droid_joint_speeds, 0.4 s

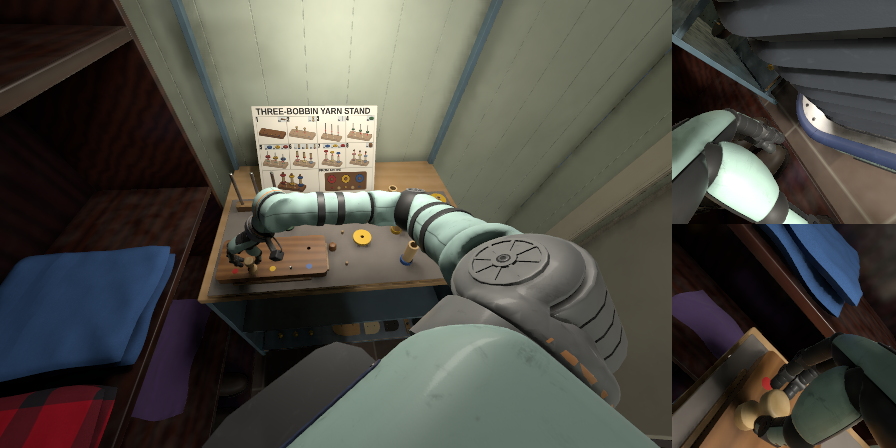R joints 47 40 -53 106 75 -70 24, 445 -53 913, 0 -1 -100, 51 86 -1, 26, tips 13 20 104, 18 59 106, 3 59 105. L joints -16 14 -32 42 -36 3 38, 39 247 467, -25 13 -96, -85 44 28, 81, tips 13 10 103, 18 -89 104, 3 -90 105. Torso joints 311. Base. Head -36 48. Camera 86 -46 1435, 50 -39 -77, -58 -81 4

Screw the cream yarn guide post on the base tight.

[0.32, -0.22, -0.01, -0.81, 1.65, -0.65, -2.30, 0.67, 0.000, 0.000, 0.000, 0.000, 0.000, 0.000, 0.000, 0.000, 0.000, 0.00, 0.01, -0.01, 0.02, 0.01, -0.01, 0.01, 0.00, 0.000, 0.000, 0.000, 0.000, 0.000, 0.000, 0.000, 0.000, 0.000, -0.001, 0.000, 0.000, 0.000, 0.00, 0.00]
